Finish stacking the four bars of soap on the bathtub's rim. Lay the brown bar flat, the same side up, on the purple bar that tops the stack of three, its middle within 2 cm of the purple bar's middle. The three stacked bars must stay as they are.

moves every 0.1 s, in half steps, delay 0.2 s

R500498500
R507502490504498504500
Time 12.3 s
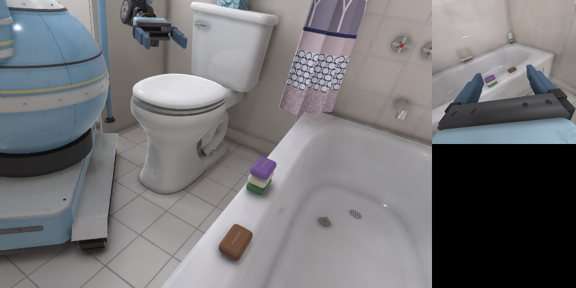C530 R473532430556517419417504444094e443414502

R516508473507494509500
R528518448511492513500
R539528431515488517500
R546534417518486521500
R547538411518486521500e562496414
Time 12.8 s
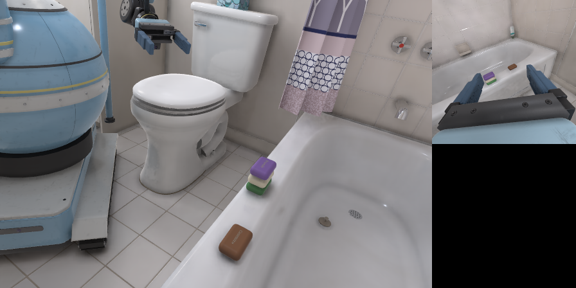C530 R477535422558526423420502441094e447413497

R547542407518486521500e563502406
R547544409518486521500e562502394
R547546409518486521500e561500382
R545548411518486521500e555500374
R545550411518486521500e550502367
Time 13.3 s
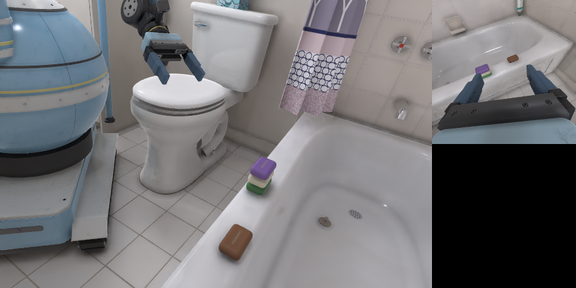C530 R491548396559551437429497430094e466413468

R545550413520486522500e542502363
R540548423519486519500
R533542436515488517500
R528538446513490515500e514502391
R526534450511492513500e506494362
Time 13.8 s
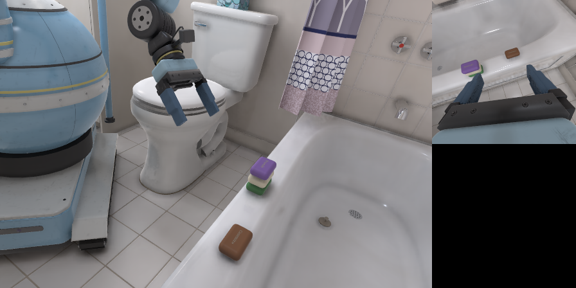C530 R502561375555570454438496422094e476414435

R523530456509492511500e496490335
R521528461509494511500e486492331
R521526463509494511500e477500344
R523532460511492511500e473510352
R530542450513490513500e467526349
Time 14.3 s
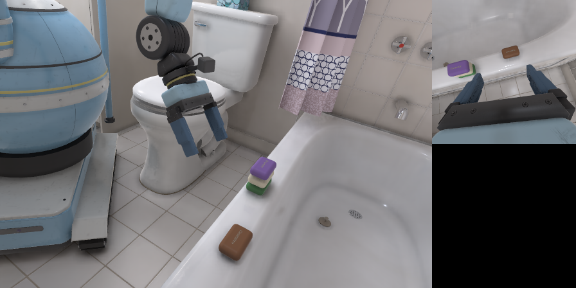C530 R507570365549578462443497418094e476413404

R534552442515490515500e465540355
R537562439513490515500e467558373
R540568441511492511500e474572396
R538566451e480576418
R531554464502498502500e484568441
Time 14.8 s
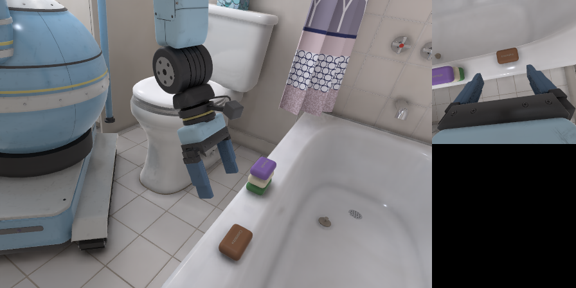C530 R516583350542587475450499413094e469421368

R520538479e489550461
R513522491e494532477
R506510498e495518484
R502504498
hold
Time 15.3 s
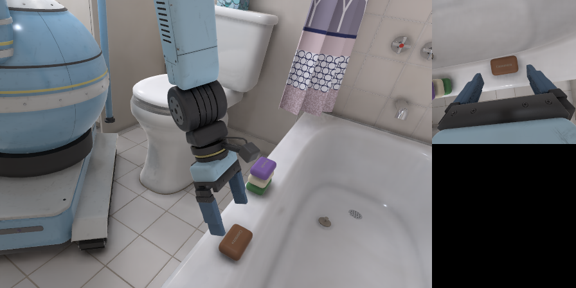C530 R522595343540589477451500413094e465437354

hold
hold
hold
hold
R500494502
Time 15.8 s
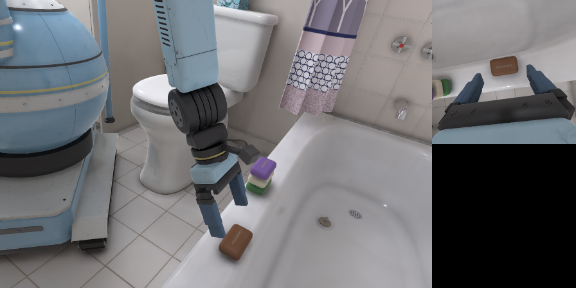C530 R522595343540588477451500413094e465437353

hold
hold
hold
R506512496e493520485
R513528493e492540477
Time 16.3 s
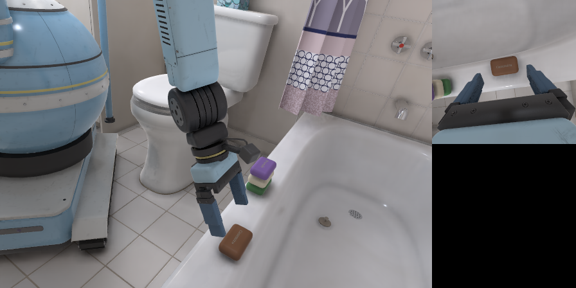C530 R522595343540588477451500413094e465437353

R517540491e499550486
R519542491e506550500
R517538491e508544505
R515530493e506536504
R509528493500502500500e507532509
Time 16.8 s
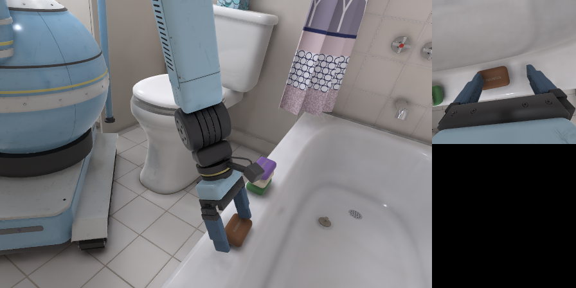C530 R526604341541588477451500413094e465446351

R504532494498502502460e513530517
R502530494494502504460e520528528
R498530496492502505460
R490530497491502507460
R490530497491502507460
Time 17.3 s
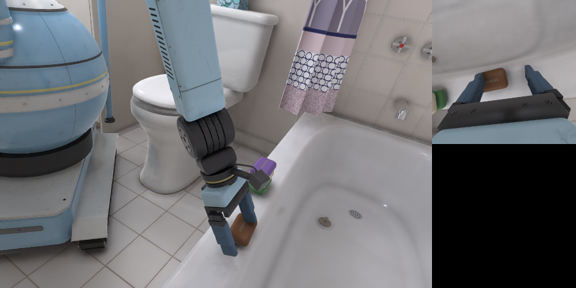C530 R529604340543588480451505413082e462449347

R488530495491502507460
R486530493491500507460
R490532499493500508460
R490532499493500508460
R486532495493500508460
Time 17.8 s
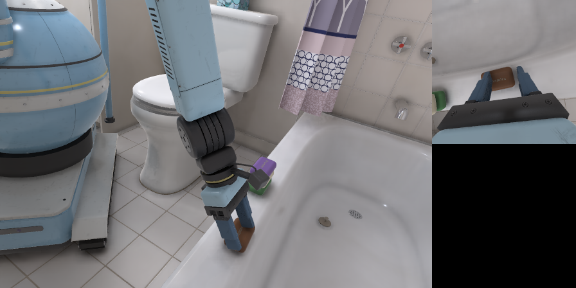C530 R529604340544588480451504413052e462449347

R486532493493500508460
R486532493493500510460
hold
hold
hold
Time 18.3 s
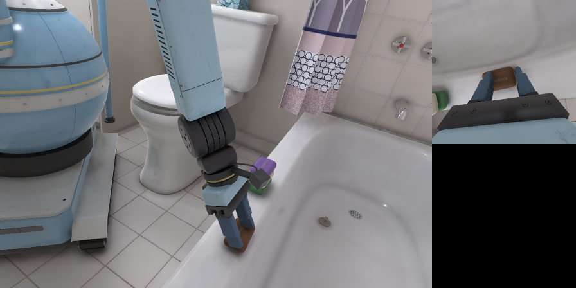C530 R530604341543588480451505413047e463449348

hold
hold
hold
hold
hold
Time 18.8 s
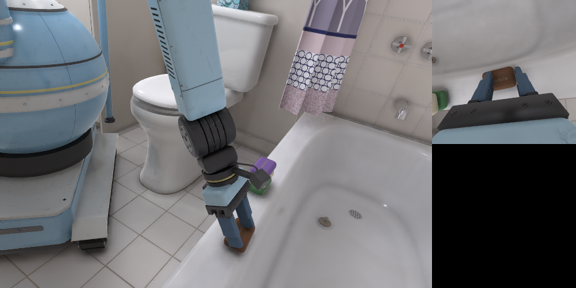C530 R530604341543588480451505413047e463449348

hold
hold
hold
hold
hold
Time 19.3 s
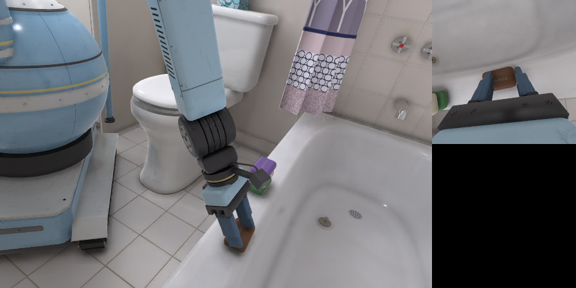C530 R530604341543588480451505413047e463449348

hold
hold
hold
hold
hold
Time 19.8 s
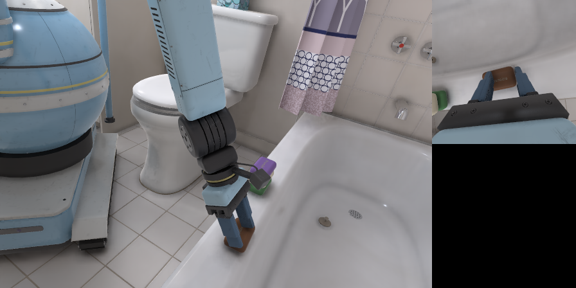C530 R530604341543588480451505413047e463449348

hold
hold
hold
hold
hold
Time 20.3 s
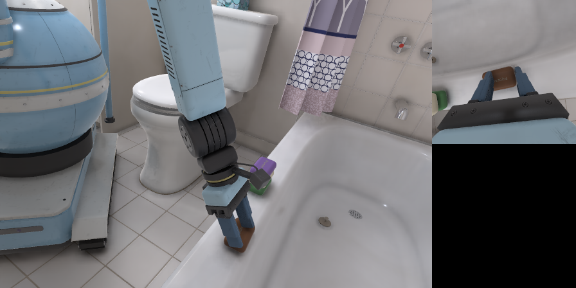C530 R530604341543588480451505413047e463449348

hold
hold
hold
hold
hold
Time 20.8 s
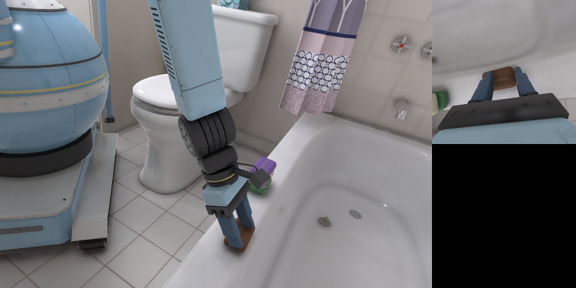C530 R530604341543588480451505413047e463449348

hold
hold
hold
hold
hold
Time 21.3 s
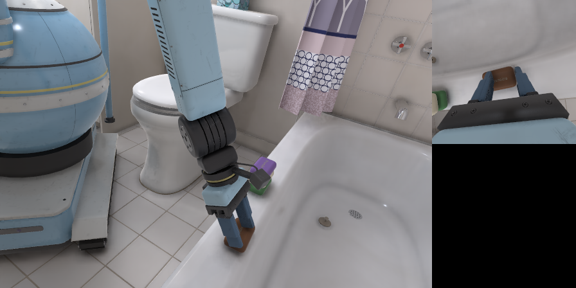C530 R530604341543588480451505413047e463449348

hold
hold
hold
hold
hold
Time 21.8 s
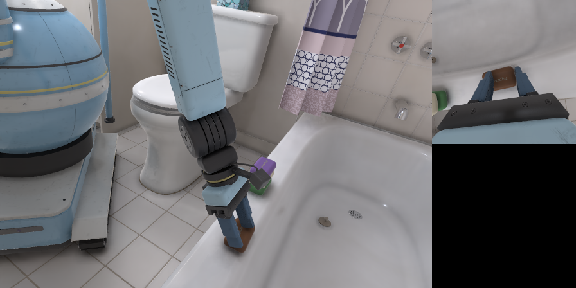C530 R530604341543588480451505413047e463449348

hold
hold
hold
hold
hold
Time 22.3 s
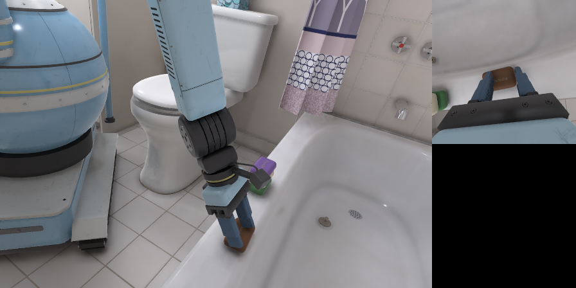C530 R530604341543588480451505413047e463449348

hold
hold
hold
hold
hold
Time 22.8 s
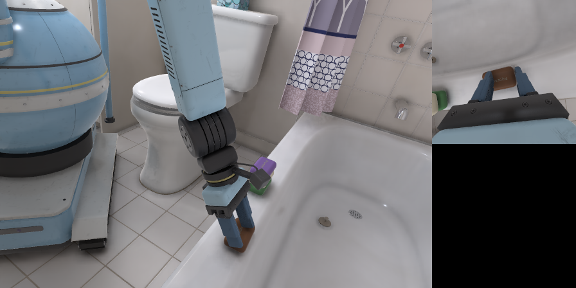C530 R530604341543588480451505413047e463449348

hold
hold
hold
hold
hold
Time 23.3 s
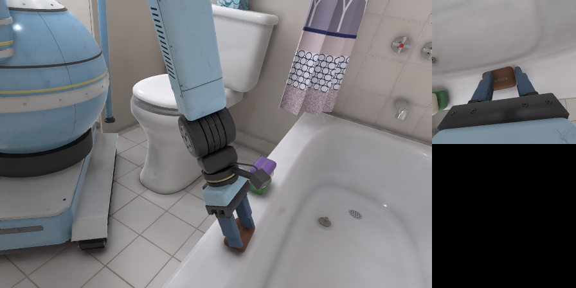C530 R530604341543588480451505413047e463449348

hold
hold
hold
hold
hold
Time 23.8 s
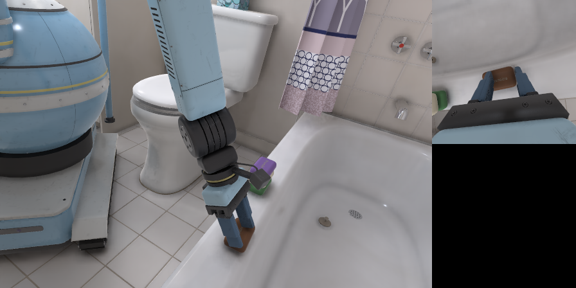C530 R530604341543588480451505413047e463449348

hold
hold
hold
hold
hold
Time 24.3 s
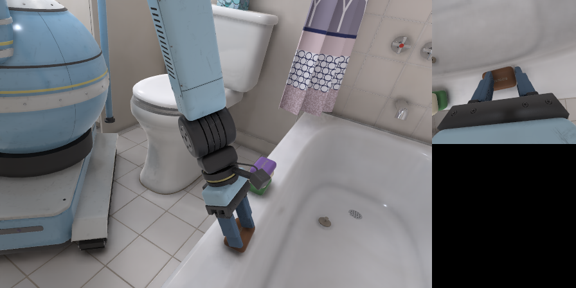C530 R530604341543588480451505413047e463449348

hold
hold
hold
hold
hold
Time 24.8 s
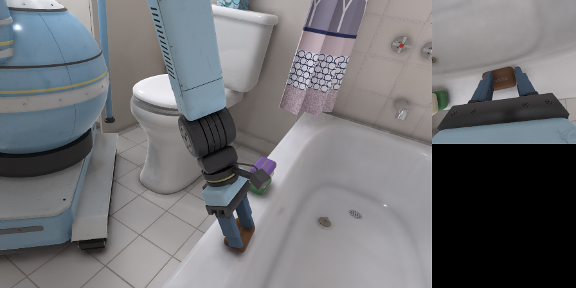C530 R530604341543588480451505413047e463449348

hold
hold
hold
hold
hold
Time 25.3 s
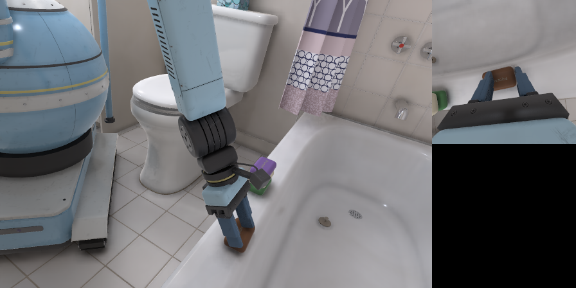C530 R530604341543588480451505413047e463449348

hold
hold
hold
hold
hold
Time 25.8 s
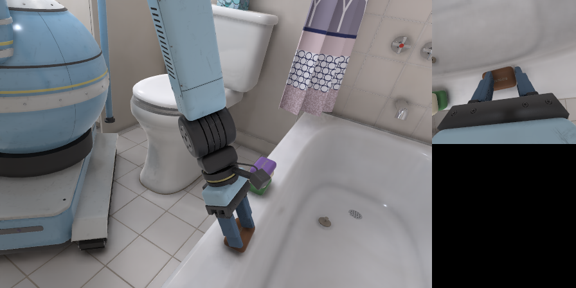C530 R530604341543588480451505413047e463449348

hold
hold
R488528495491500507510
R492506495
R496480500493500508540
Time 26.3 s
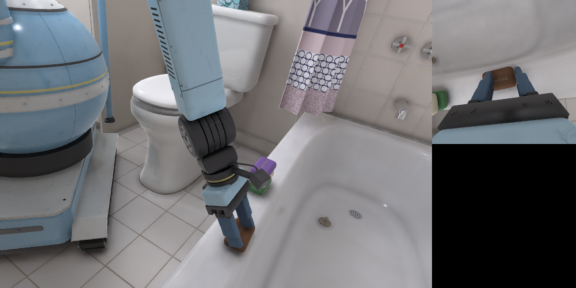C530 R530604341543588480451504413047e463449348

R495464510494496506540e514462527
R491456519494492504535e496460502
R480468527496490502500e489470489
R480476531498492500500
R484486527500494500500
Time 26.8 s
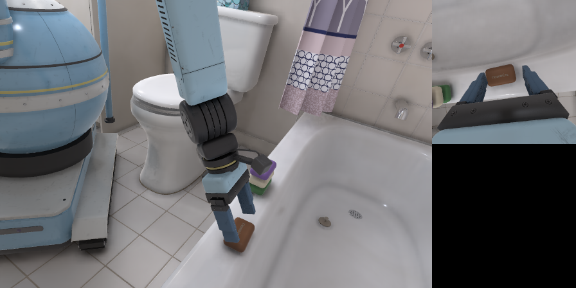C530 R527597344542588479455500411086e463442349

R489492515
hold
R500496502
hold
hold
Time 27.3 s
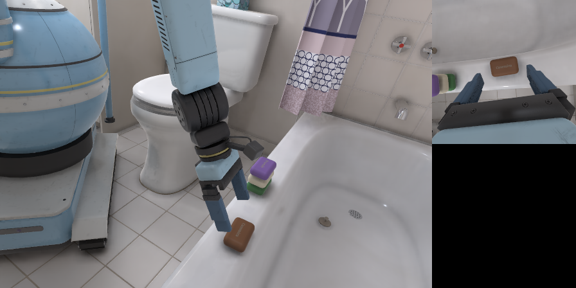C530 R525596348542588480457500410094e462440348

hold
R506512498
R512526495
R517538493
R517540493
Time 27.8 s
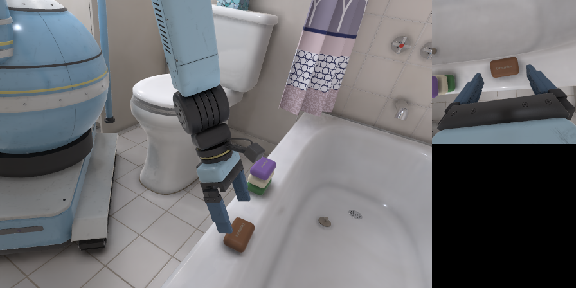C530 R526598347542588480457500410094e462441349

R517536493
R515528493
R510518495
R506510498
R502502500
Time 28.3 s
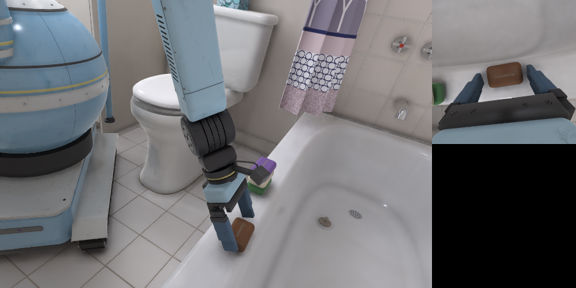C530 R530608345542588480457500410094e465452350

hold
R500498500500500500460
R500498500500500500460
R500496500500500500460
R500496500500500500460
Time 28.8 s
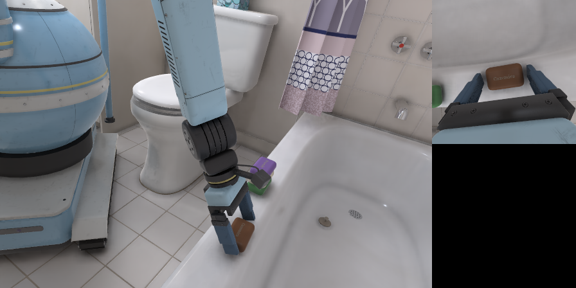C530 R530608345542588480457500410093e465453350

R500496502500500500460
R500498502500500500490
R500498500500500500490
R500498500500500500490
hold
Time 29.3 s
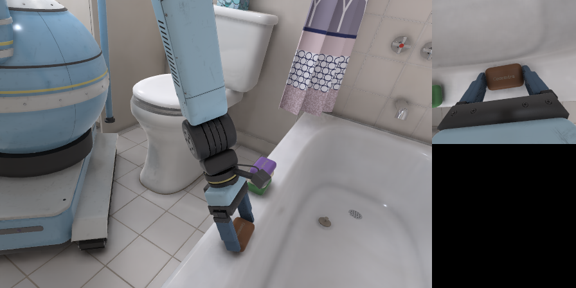C530 R530608345542588480457500410077e465453350

hold
hold
hold
R500478502
R500454504
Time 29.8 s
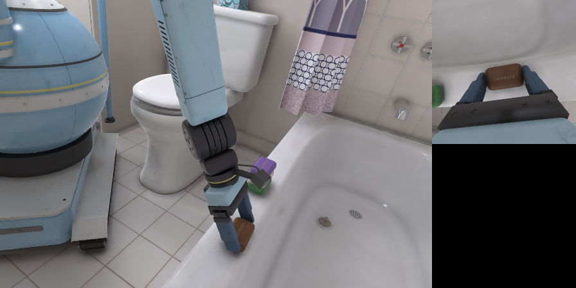C530 R531608345542588480457500410077e465453350

R505428512500502500500
R510414525
R517408543500502500500
R520412558500504500500
R525422572e530426586
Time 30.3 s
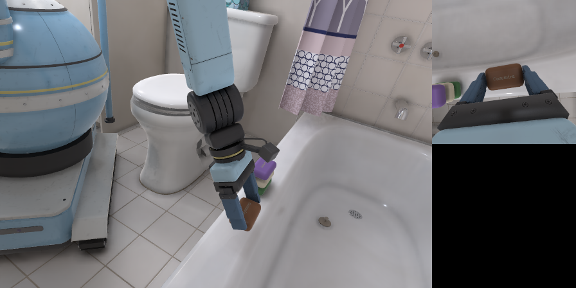C530 R532591350542588480456500410077e466436355

R530436580500504502500e533438599
R535452591500504502500e533456603
R535466595500504500500e533472603
R537480599498504500500e531488603
R535496595498504500500e529504596
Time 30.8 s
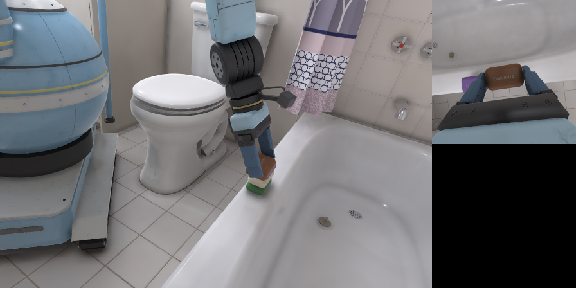C530 R540576372541589479453501412077e473422379

R528510578e524518578
R522520558500502500500e520526556
R513522537e514526531
R508518523e509522515
Re504512502
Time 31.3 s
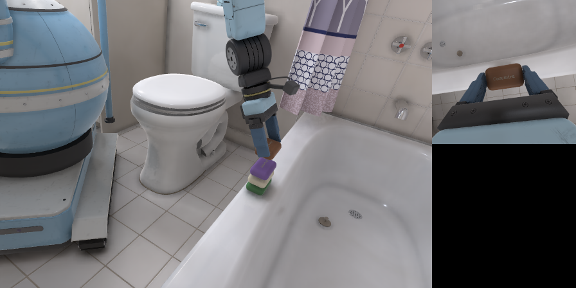C530 R547579389540589477451500413077e479424396

R500502502
hold
R500498502
hold
hold
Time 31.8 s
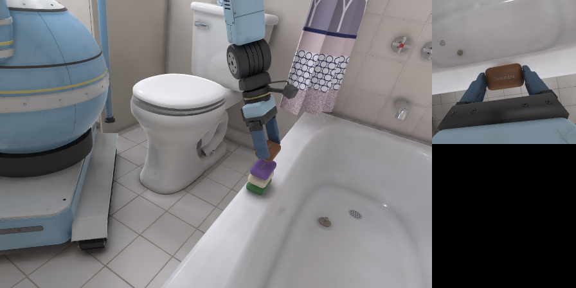C530 R548581391540589477451500413077e480427398

R500512500500500498500
R502528500
R502532500
R500524500
R498516498
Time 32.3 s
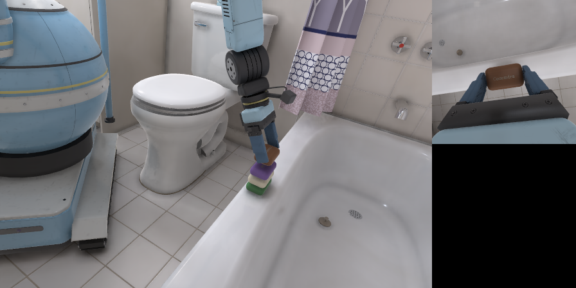C530 R548586391541588477451500413077e480432396

R500510500
hold
hold
R500498500
hold
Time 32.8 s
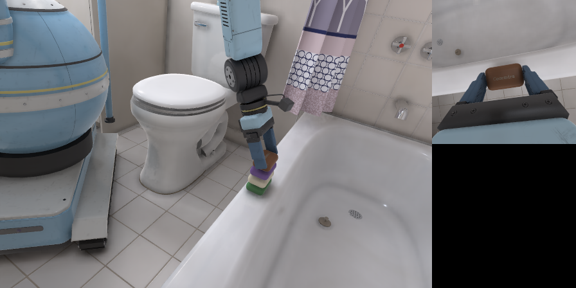C530 R548589391541588477451500413077e481435396

hold
R500498500500500500517
hold
hold
hold
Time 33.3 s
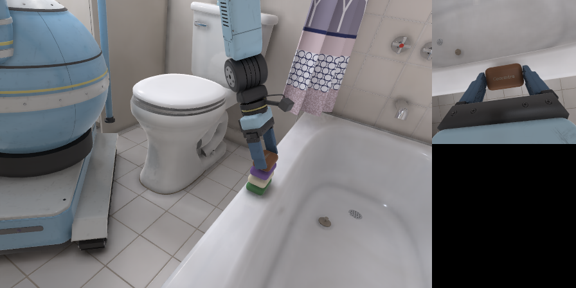C530 R548589391541588477451500413083e481435396

hold
hold
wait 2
R492480505
R483460511
R473434516
